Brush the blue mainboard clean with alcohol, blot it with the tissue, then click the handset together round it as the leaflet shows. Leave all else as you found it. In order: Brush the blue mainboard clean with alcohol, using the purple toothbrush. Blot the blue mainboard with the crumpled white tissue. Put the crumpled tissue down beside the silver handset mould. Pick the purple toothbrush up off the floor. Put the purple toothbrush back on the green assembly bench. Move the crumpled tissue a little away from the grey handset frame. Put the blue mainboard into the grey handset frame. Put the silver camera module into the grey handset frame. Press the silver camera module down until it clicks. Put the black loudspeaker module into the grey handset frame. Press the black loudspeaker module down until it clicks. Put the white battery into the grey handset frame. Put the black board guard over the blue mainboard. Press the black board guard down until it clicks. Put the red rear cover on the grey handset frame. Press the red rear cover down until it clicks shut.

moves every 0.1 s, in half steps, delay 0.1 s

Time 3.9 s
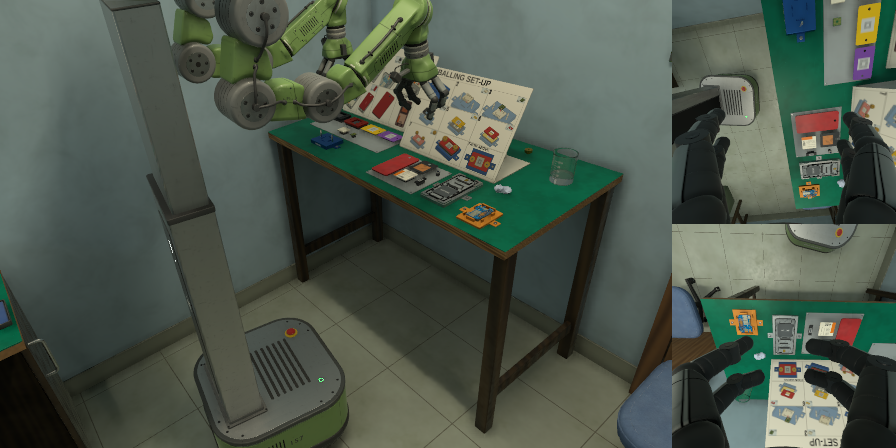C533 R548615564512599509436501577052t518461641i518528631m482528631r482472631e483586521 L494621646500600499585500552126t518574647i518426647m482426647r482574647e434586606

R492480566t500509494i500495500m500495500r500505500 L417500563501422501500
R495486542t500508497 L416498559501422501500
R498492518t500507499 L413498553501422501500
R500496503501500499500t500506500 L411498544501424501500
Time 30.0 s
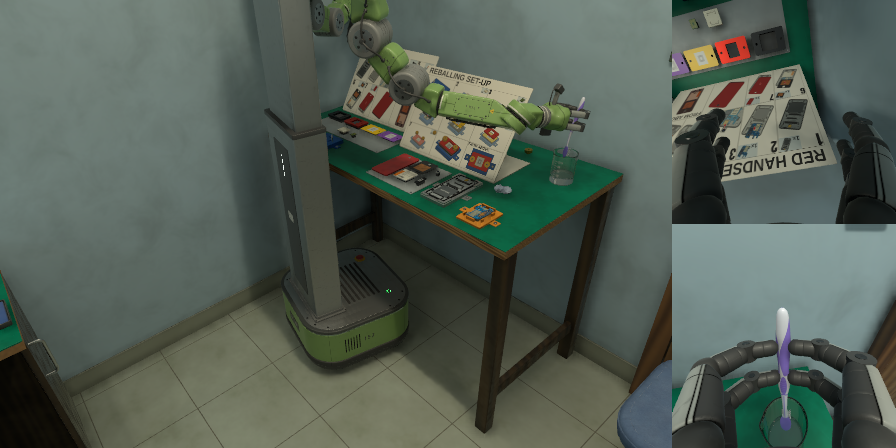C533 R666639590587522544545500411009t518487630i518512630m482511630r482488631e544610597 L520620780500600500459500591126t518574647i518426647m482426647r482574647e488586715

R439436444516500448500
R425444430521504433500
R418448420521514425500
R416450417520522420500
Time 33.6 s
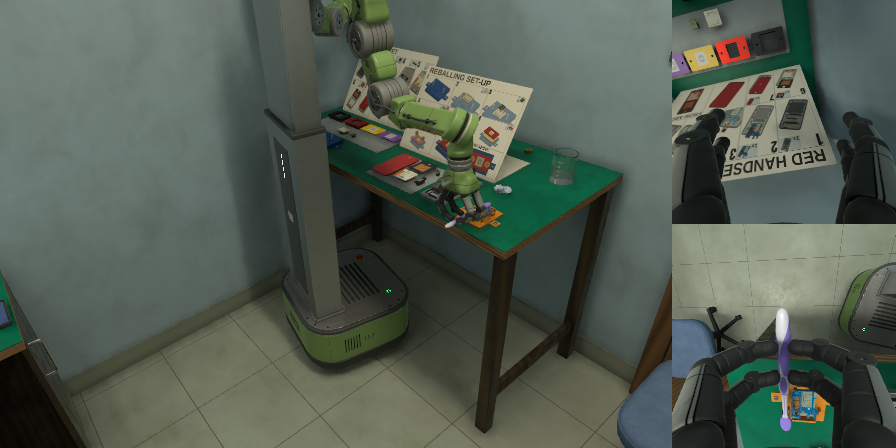C533 R567678521505600493439509579009t518487630i518512630m482511630r482488631e529616594 L519620779500600500459500591126t518574647i518426647m482426647r482574647e489586715

hold
hold
hold
hold
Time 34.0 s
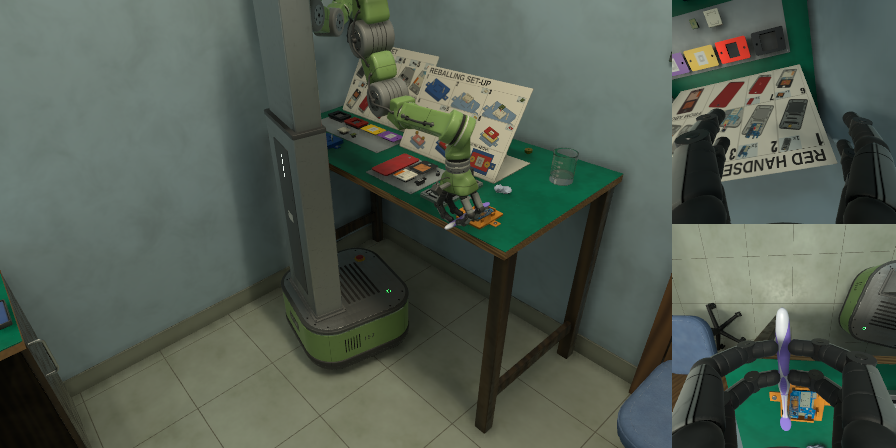C533 R567678521506600493439509578009t518487630i518512630m482511630r482488631e529617594 L520620779500600500459500591126t518574647i518426647m482426647r482574647e489586715

R499502501
hold
hold
hold
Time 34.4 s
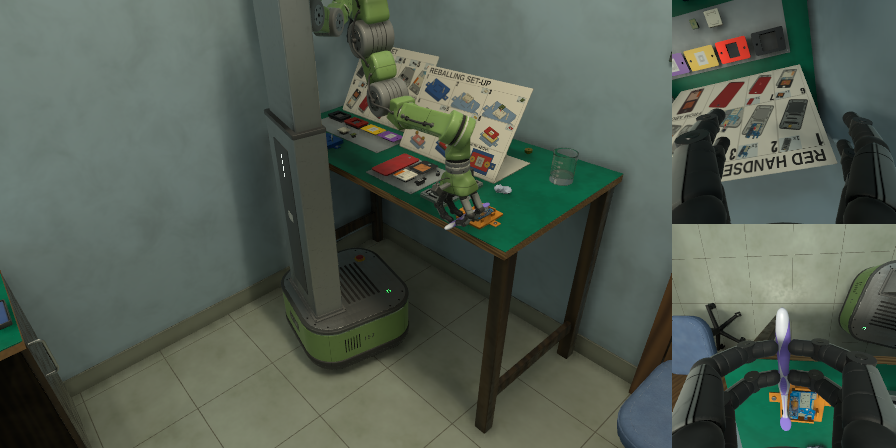C533 R567679521506600493439509578009t518487630i518512630m482511630r482488631e529617594 L520620779500600500460500591126t518574647i518426647m482426647r482574647e489586715

R497510508496500496500
R495522515491500492500
R493530519489500491500
R495530518489498491500
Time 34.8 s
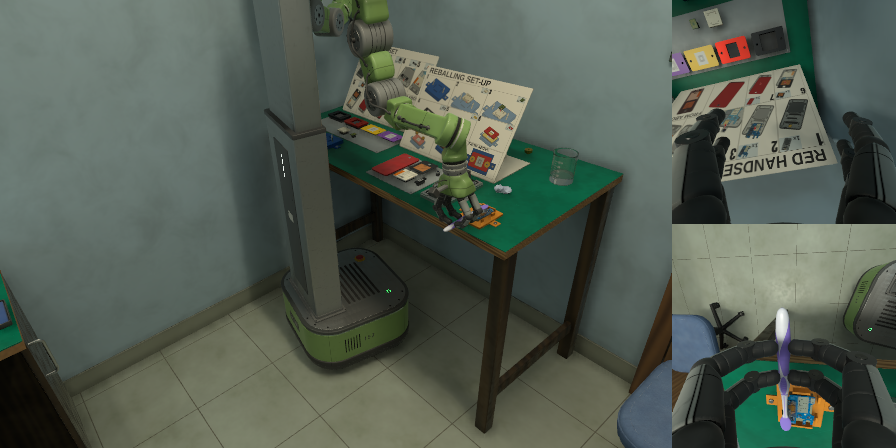C533 R567682523509599489439514578009t518487630i518512630m482511630r482488631e527618598 L520620779500600500460500591126t518574647i518426647m482426647r482574647e489586715

R495526512
R500516506496500498500
R508508506
R515504511
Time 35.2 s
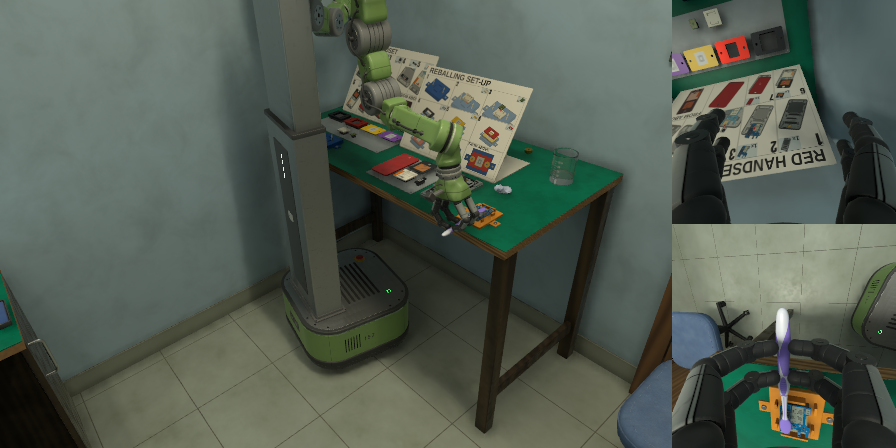C533 R567686525512598485439520577008t518488629i518512631m482511630r482488630e525619603 L519620780500600500460500591126t518574647i518426647m482426647r482574647e489586715

R504500502t500504498i500489493r500511493
R486500491
R475498484
R478498485
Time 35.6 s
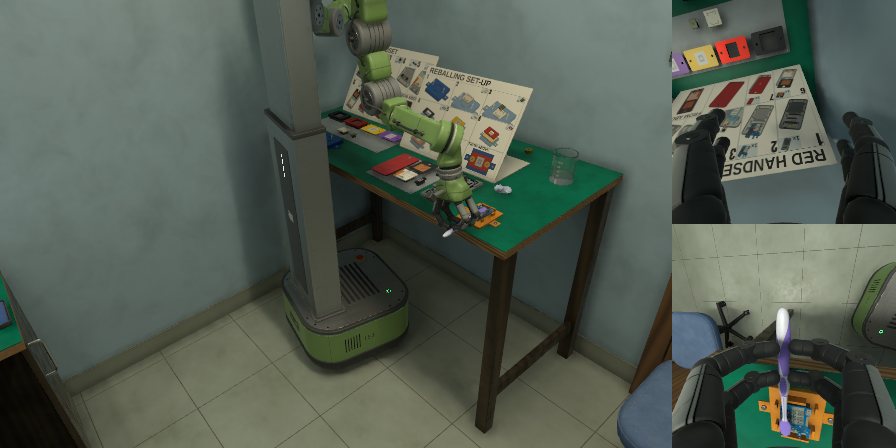C533 R566687525512598485439520577008t518489628i518512631m482511630r482488631e524619603 L520620779500600500460500591126t518574647i518426647m482426647r482574647e489586715

R493500495
R512500508
R523500514t500503500
R522500513
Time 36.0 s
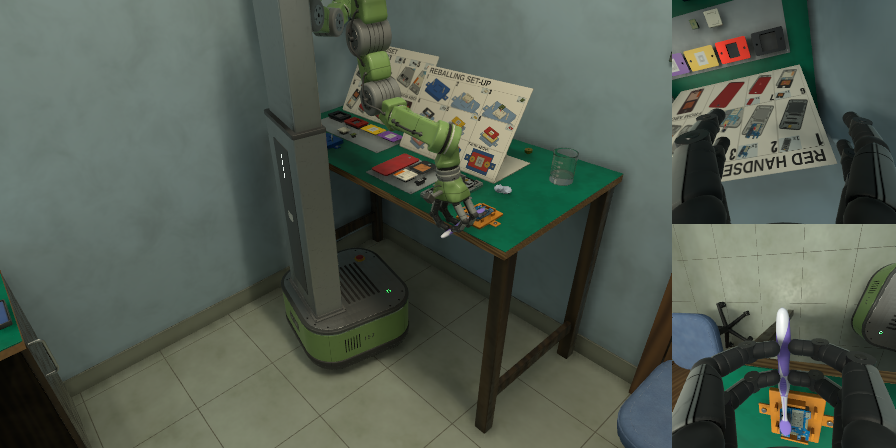C533 R566687524512598485439520577008t518489628i518512631m482511630r482488631e524619603 L519620779500600500460500591126t518574647i518426647m482426647r482574647e489586715

R504500502
R486500491
R477500483
R478500485
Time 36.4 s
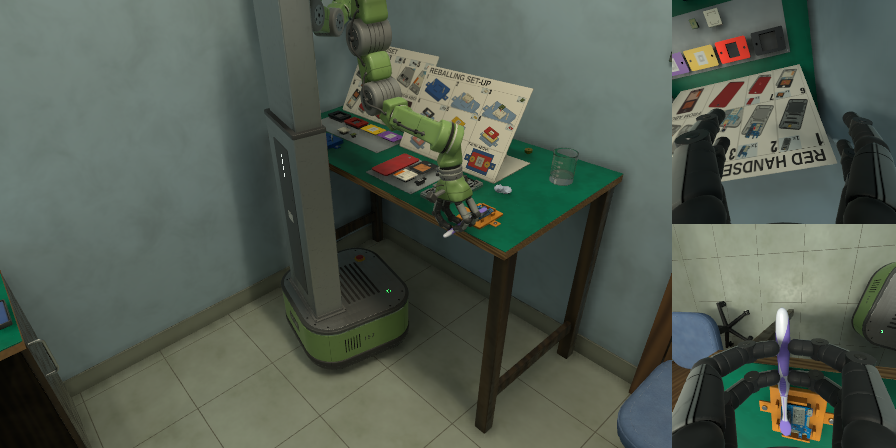C533 R567687525512598485439520577008t518488629i518512631m482511630r482488631e525619603 L520621780500600500460500591126t518574647i518426647m482426647r482574647e489586715

R493500495
R511500509
R522500518i500489492m500494499
R519498518
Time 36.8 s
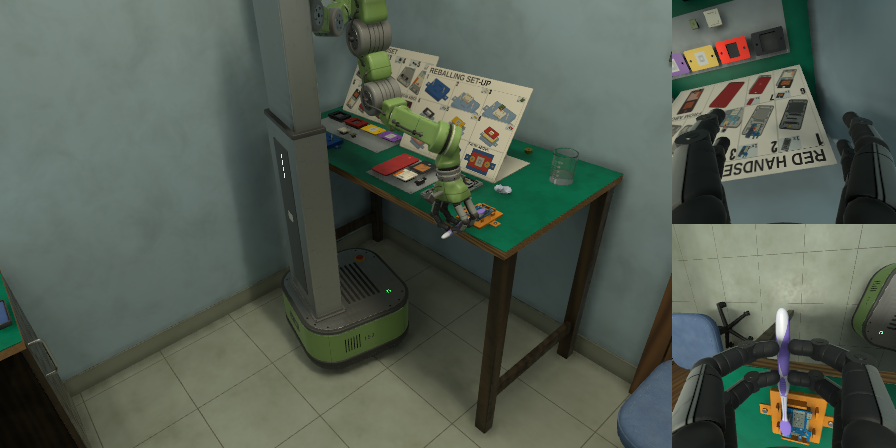C533 R566687524512598485439520577008t518488629i518512631m482511630r482488631e525619602 L519620779500600500460500591126t518574647i518426647m482426647r482574647e489586715

R502500506
R485500492
R475500484
R478500485
